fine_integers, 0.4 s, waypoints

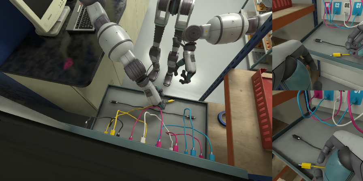R 684 166 833, -40 40 -83, 86 48 -18, 6, tips 24 40 133, 27 77 135, 9 54 93. L 529 204 843, 35 -29 -89, -63 -77 0, 16, tips 24 -33 133, 25 -84 135, 9 -55 92. Base. Camera 1010 198 1539, -40 -25 -88, -40 91 -7
68393,16608,83338,-13482,-21692,-1742,569,2447,3961,13324,2668,7694,13535,866,5447,9286,52940,20390,84338,27399,-9794,6632,1639,2399,-3255,13301,2541,-8409,13529,883,-5458,9245,0,0,0

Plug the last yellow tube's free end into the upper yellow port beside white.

69256,17576,80547,-12178,-22752,-536,592,2441,3954,13323,2665,7709,13543,890,5450,9331,52969,20416,84332,27393,-9754,6619,1681,2403,-3246,13384,2506,-8472,13511,885,-5460,9256,20,3,2
